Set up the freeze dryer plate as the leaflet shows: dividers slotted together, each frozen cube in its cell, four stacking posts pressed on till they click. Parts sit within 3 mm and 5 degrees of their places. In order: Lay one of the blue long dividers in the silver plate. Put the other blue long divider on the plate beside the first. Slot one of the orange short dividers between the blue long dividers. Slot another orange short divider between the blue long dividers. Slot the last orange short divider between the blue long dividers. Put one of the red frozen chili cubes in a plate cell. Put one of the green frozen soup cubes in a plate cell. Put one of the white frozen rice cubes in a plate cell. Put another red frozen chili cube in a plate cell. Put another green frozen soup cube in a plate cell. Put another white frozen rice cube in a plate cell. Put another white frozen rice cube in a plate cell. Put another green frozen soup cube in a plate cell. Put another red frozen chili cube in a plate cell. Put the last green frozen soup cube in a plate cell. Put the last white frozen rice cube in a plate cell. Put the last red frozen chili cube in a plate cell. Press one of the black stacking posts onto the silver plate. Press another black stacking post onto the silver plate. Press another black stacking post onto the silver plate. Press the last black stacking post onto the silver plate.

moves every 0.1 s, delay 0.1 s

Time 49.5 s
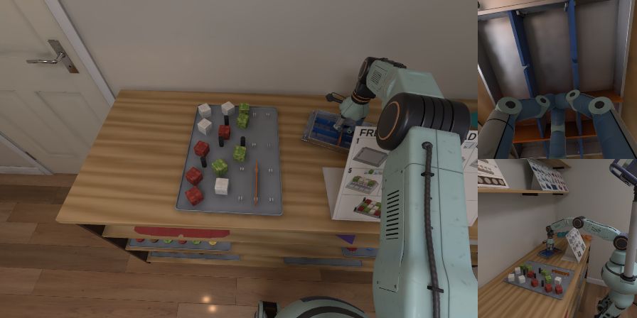C556 R597669393497600499587503549000t500492643i506500641m494505642e576577315

hold
hold
Rt500513493i484493489m517489488
R500501499t500500499i499500500m501500500
Rt500498500i502501500m499501500
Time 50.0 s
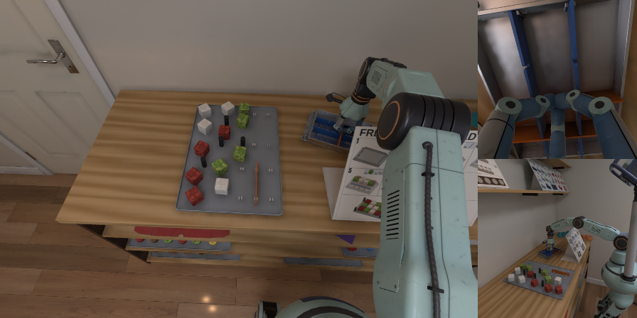C556 R597669393497600499587503549000t500492643i506500641m493505643e576576315

R500501500t500496500i503502500m497502500
Ri503502500
Ri502502500
Rm499500500
Ri502502501
Ri502503501
hold
R500499500i503503502
R500496500
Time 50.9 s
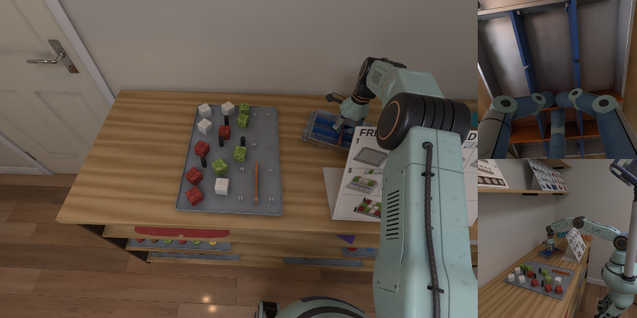C556 R597669393497600499587503549007t500487643i509501641m490507643e576576315

R500490500
R500482500i500501500
R500473500t500498501i502502501m497501501
R499466499t500495502i504504502m495503502
R491467494500499500500t500494503i505505504m494503503
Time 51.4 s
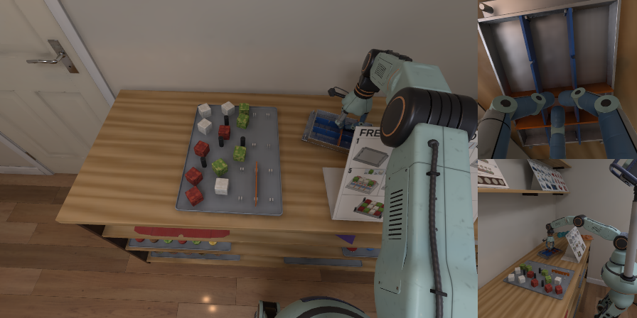C556 R597661393497600499587503550009t500487643i512504642m489507643e576572314

R475476483500496500500t500494502i505505503m495503502
R463486475500494500500
R457495472500493499500i502502501m498501501
R455500471500493499500
R455501470499493500500
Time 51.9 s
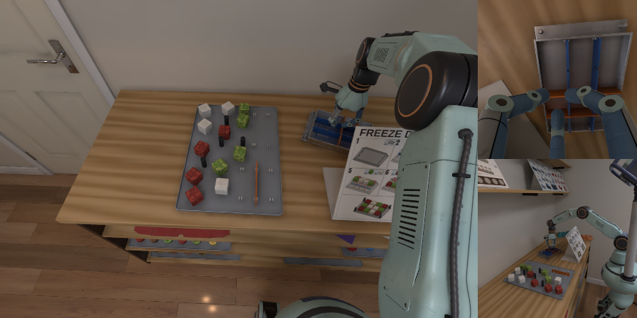C556 R583650384498600500583501556024t500480646i517510646m483510646e568551306

R456501470499493500500m499500500
R455502471500492500500
R455502471500492500500
R454502470499493500500
R455501470499493500500
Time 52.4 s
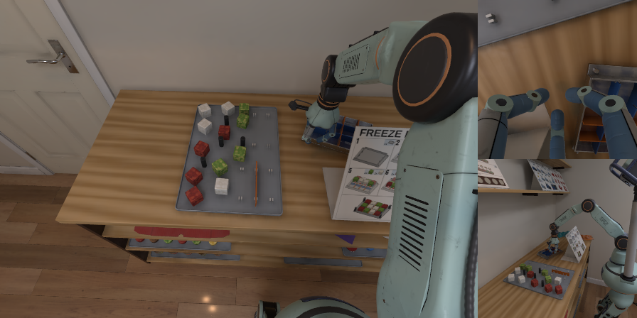C556 R558651367500600500574500568025t500480646i518510646m482511646e555537297

R455501471500493501500
R455502471500493501500
R455502470499493500500
R456501470499493500500
R455502471500493500500
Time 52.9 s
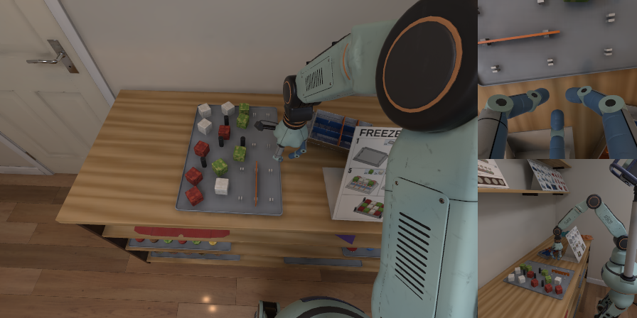C556 R533652351500600500564500577025t500480646i518510646m482511646e544529288

R459507473500493500500
R466515478500494501500
R478521486
R491523494499499500500
R499517499
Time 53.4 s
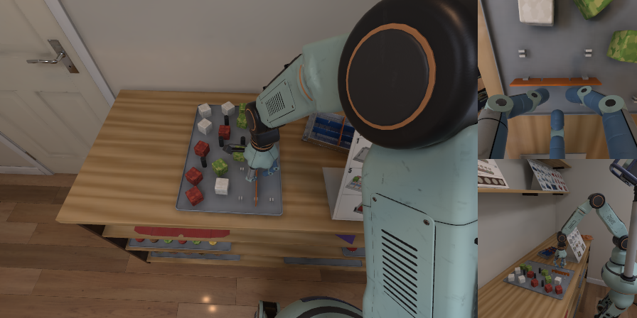C556 R514658338500600501555499583025t500480646i518510646m482511646e534528285

R500507501
R500501500
hold
hold
hold
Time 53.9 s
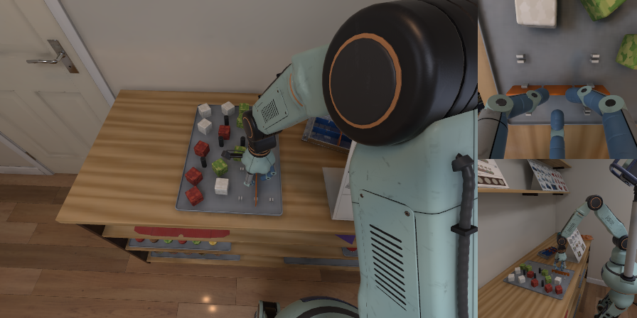C556 R513662338501600500555500583025t500480646i518510646m482511646e533531288

R500508501t500504500i496498500m504498500
R500516501
R500518501i496498500m504498500
R500514501t500503499i495497498m505497498
R500508500t500511495i485491492m515491492
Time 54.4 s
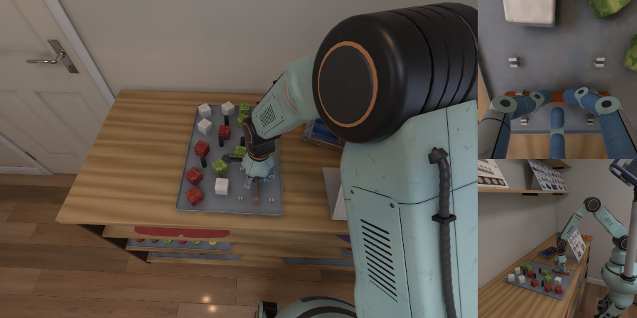C556 R513668338501600499555500583017t500483646i514508647m485509647e532534291

R500503500t500504498i494497497m506497497
Rt500509496i488493493m512493493
Ri491497495
Rt500508496i488495493m513493492
Rt500516490i479490483m524486481
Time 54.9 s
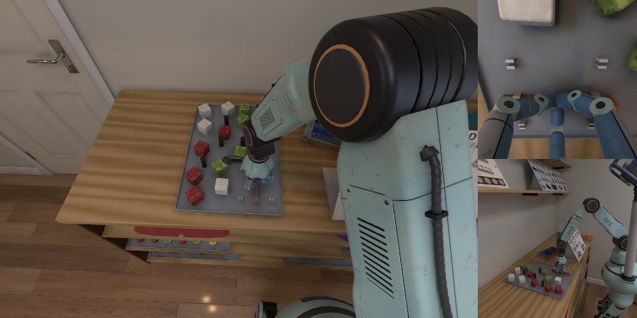C556 R513670338501600500555500583002t500490643i507502642m491505644e531535292

Rt500523483i471485473m531482470
hold
R500499500t500523484i471485473m532482470
R500492500t500523484
R500484500
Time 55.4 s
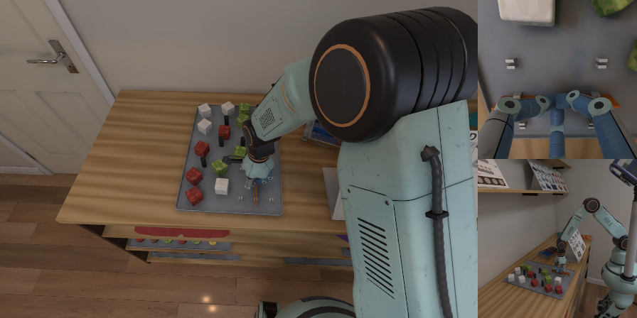C556 R513669338501600500555500583000t500492642i505500641m493504643e532535292

R500476499500499501500
R501471500m531482471
R508467507500501500500i470486472
R517468514500503500500
R527479524500505500500
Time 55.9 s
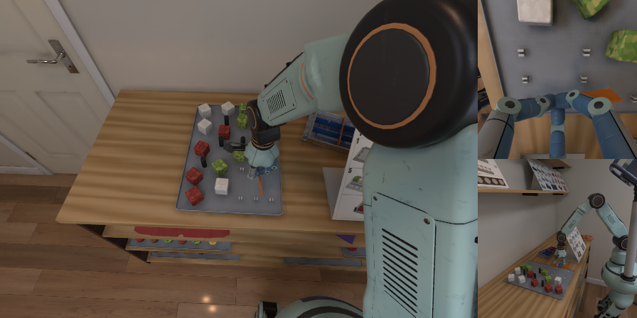C556 R515654340500600500556500583000t500492642i506500642m493504643e535528285

R536493531499506499500
R540500534499507499500
R540501534500507500500
R541500534501507500500
R540500533501507499500
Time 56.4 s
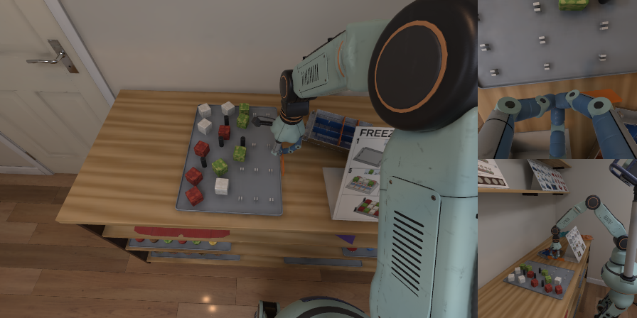C556 R536651357499600499565501576000t500492642i506500642m493504643e544531290

R539500534500506499500
R539500534500506500500
R540500534501507500500
R540500534501507499500
R540500534500507499500
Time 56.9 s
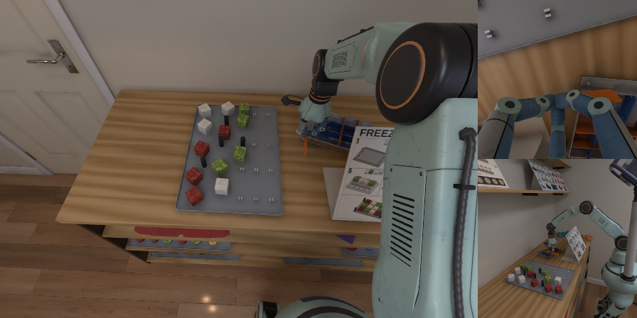C556 R558650376499600499575501567000t500492642i506500642m494504643e554541301

R539501533500507500500
R540501534501507500500
R538502533501506499500
R534509528501505499500
R526516522501504500500
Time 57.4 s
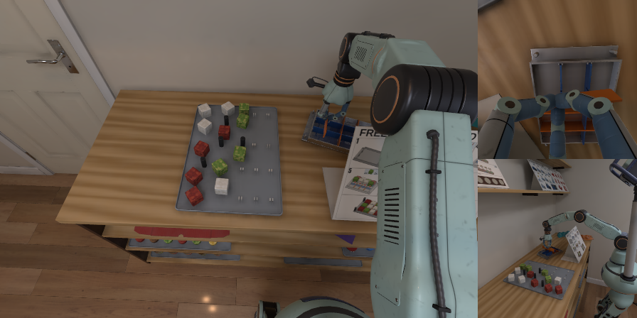C556 R579651394500600499582501557000t500492642i506500642m494504643e565560312

R514520513501503500500
R505520505
R500512501
hold
hold
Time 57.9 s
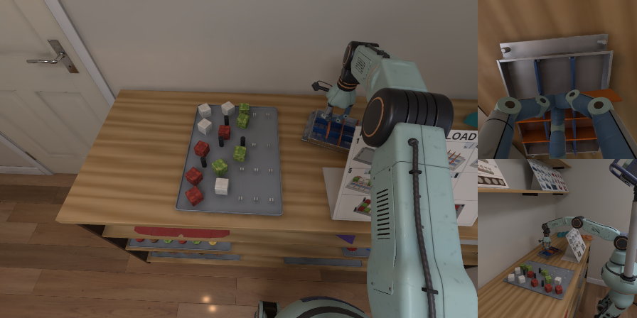C556 R585660399499600500584501554000t500492642i506500642m494504643e569575316

hold
R500501500500501500500
R501502500500503500500
R501502500500503501500
R501502500500503501500
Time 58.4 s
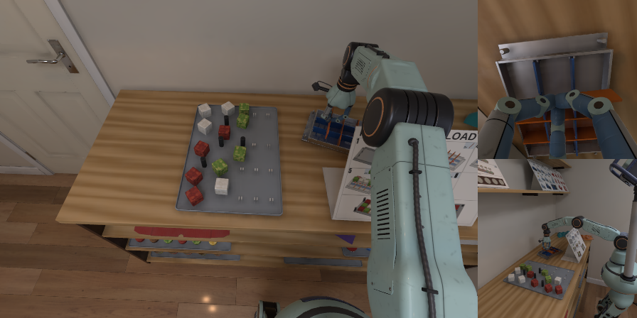C556 R585660399499600500586501552000t500492642i506500642m494505643e569574316

R501504500
R500507500
R500507500
R500507500
R500509500
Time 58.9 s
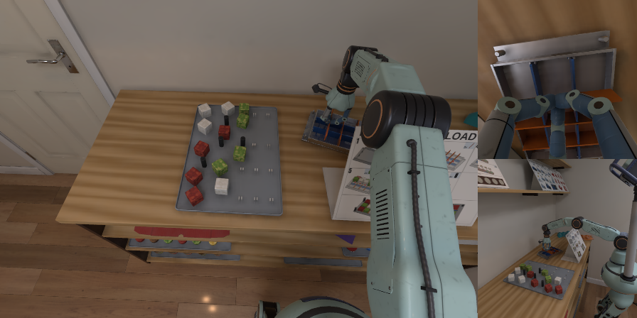C556 R585663399499600500587501550000t500492642i506500642m494505643e569576317

R500510500
R500511500
R500511500
R500507500
hold
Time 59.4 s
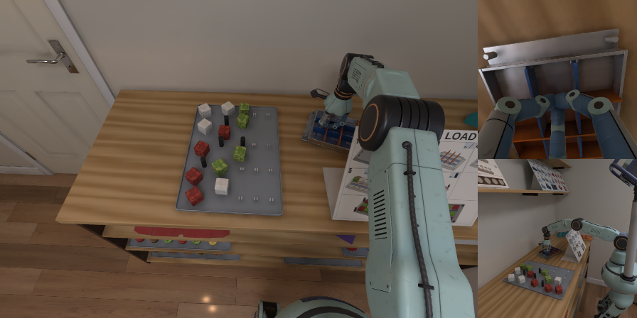C556 R585669399499600500587501550000t500492642i506500642m494505643e569579317

hold
hold
Rt500518488i476489480m524485479
Rt500506497i491496495m509494495
R500500500t500499500i501500500m499500500
Rt500497500i503501500m498501500
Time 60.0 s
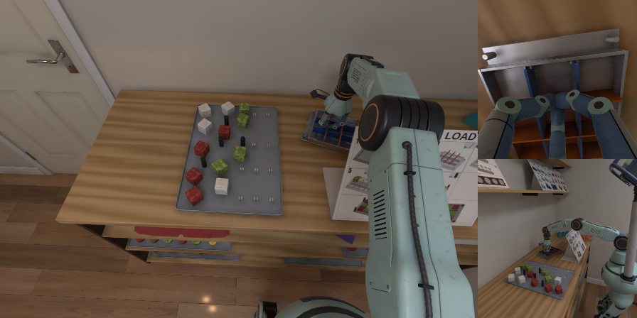C556 R585669399499600500587501550000t500491643i506500642m493505643e569579317

Rt500497500i503502500m497502500
hold
Ri502502500
hold
hold
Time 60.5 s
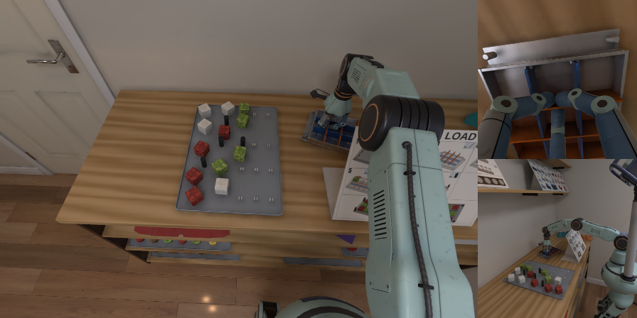C556 R585669399499600500587501550007t500488643i509501642m489507644e569579317

Ri502502501
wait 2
Ri502502501
hold
R500499500
R500497500i502502502
R500494500
R500487500t500497501i503503502m497501501
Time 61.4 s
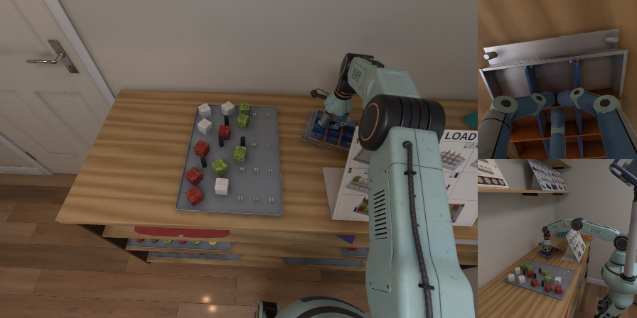C556 R585668398499600500587501550008t500488643i511503642m489507644e569579317

R500479500t500495502i504505502m495502502
R500472500t500493502i505505502m494503502
R497468499t500495502i504504502
R484471496501502499500t500496502i503503502m497502502
R468478493503504499500m498501501
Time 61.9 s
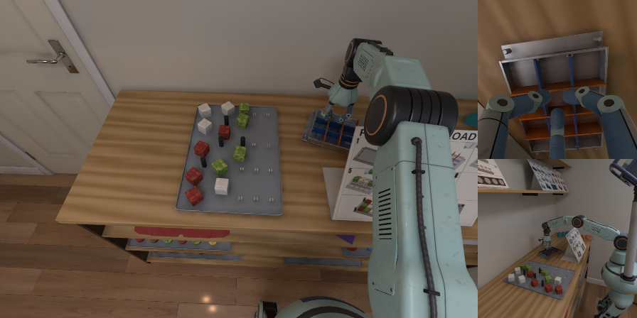C556 R584656398499600500587501550021t500481645i516508645m484509645e569572315

R456487491504505498500
R451496490504506498500
R449501490504506498500
R450502490504505499500
R450501489504505499500
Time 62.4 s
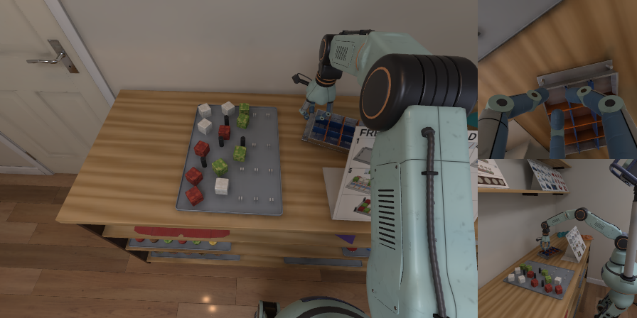C556 R562650394503600507591494541025t500479647i517510647m482510647e556554309

R451501489504506499500
R449501490504506499500
R450501490504506499500
R449502490504506499500
R449501490505505499500
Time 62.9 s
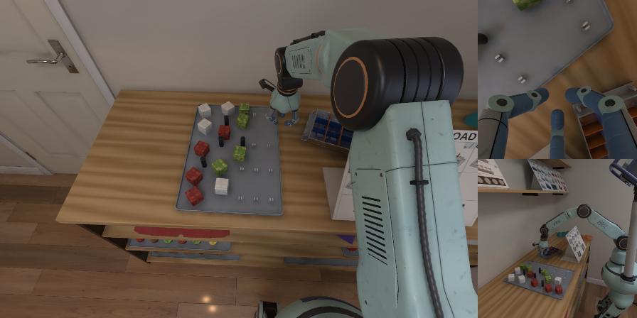C556 R534651388507599514595489530025t500479647i517510647m482510647e542546304

R450501490505505499500
R450501489505506499500
R449502489504506499500
R450502490504505499500
R450501490505505499500
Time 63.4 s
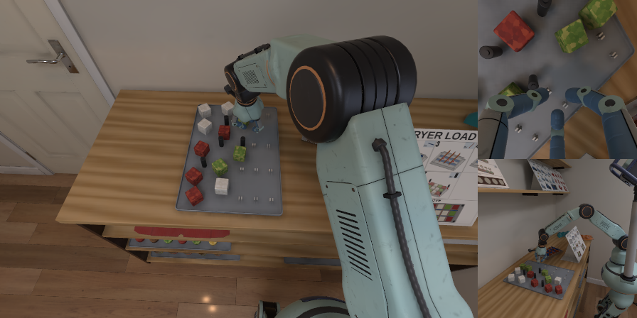C556 R506651383512597522597484518025t500479647i517510647m482510647e527545300

R450501489505505500500
R450502489505505500500
R451502490505505500500
R454503491505505500500
R461506492504504500500
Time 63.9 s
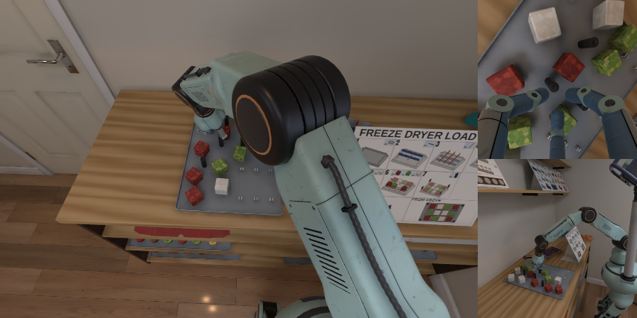C556 R479652377516594530598482507025t500479647i517510647m482510647e511550296

R475512495502503500500
R488515498
R496511500501500500500
hold
hold
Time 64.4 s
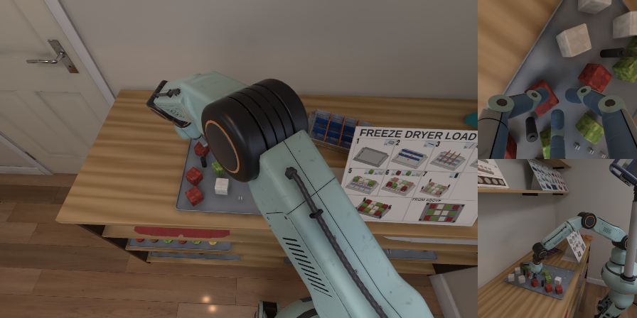C556 R467657375518593533598481502025t500479647i517510647m482510647e503557295

hold
Rt500488500i511506500m490506500
Rt500484500i514508500m486508500
hold
hold
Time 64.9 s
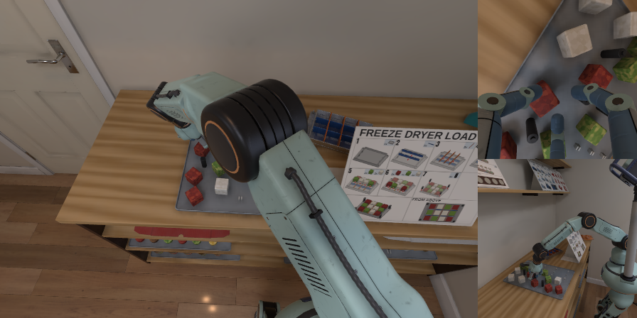C556 R467657375517593533598481502047t500467647i527515647m473516647e503556295

Ri503502500
hold
R501504499
R501510499
R501515499
R501515499500500501500
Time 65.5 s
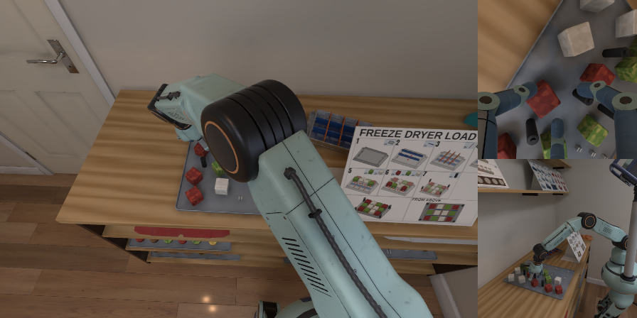C556 R467660375517593533598481502057t500463647i531518647m468518647e503557295

R501511499
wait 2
R500500500
hold
Rt500505500i496498500m504497500
hold
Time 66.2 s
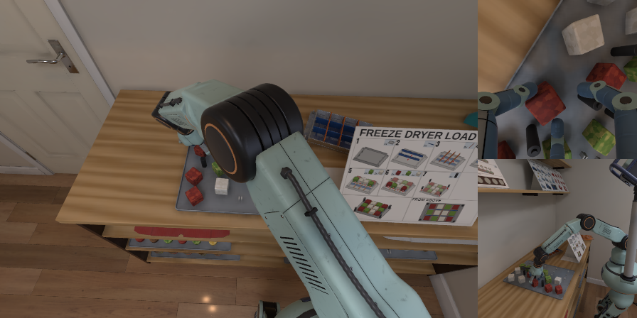C556 R467664375517593533598482502057t500463647i531518647m468518647e503559296

Rt500505500i496498500m504497500
Rt500505500i496497500m504498500
Rt500507498i491495497m509495497
Rt500520492i476486488m525486488
Rt500529485i466481478m536478477
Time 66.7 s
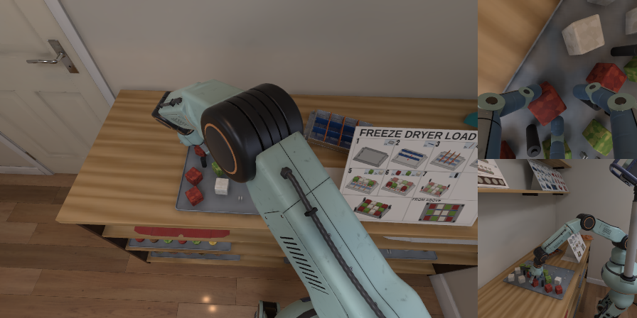C556 R467664375517593533598482502045t500470647i525514646m473516647e503559296

Rt500524489i478487486m527479483
R500493500t500521492i494497498m516476489
R500482500t500515495i511506510m499475496
R502469500t500511497i516509512m493477499
R506458500t501509497i516510510m492482500
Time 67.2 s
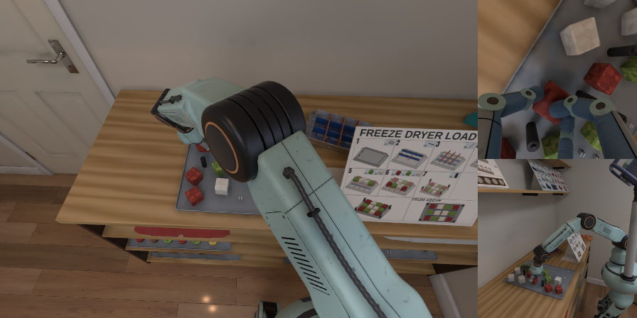C556 R467661375517593533598482502020t500472646i501501634m488521643e504557295

R518462503t501508497i512507505m496488499
R537479506t500507498i508505503m501492499
R550493509t500505499i506503502m504494499
R553498510499499500500t500504499i505503502m504496499
R553499509t500503499i504502502
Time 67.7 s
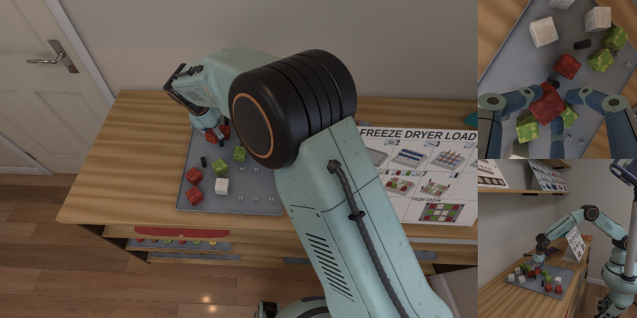C556 R482646377516593533598482502039t500471647i518511644m472516647e514545293

R553500508500499499500i503502501m504497499
R554500509i503501501
R553499509t500502499
R554500509
R554499509500499500500t500503499i499500500m504495498
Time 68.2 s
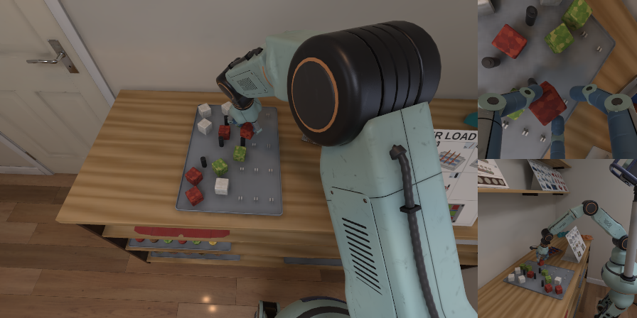C556 R511646382516593533598482504043t500470647i523513646m473516647e529538294

R553500509t500506498i496498498m507493497
R553500509500499499500t500508498i494497498m509492496
R553499509i495497498
R553499509t500508498i496498499
R553500509500499500500t500507498i499499500m507492497
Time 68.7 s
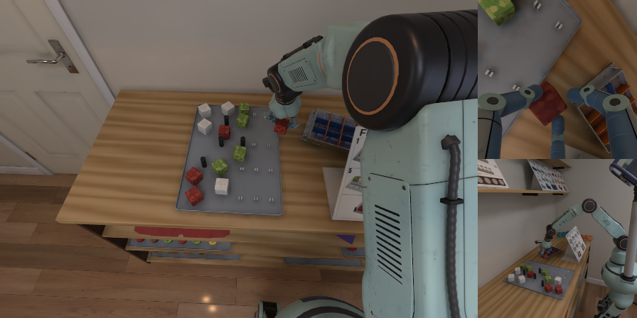C556 R541646387516593533598482505038t500471647i519511644m475516647e543537296

R553500509t500505499i502501501m505493498
R553499509t500504499i504502501m503493498
R553500508500500499500t500503499i504503501m502494499
R552500508500499499500i504502501m502495499
R553500509t500503499i503502501m502496499
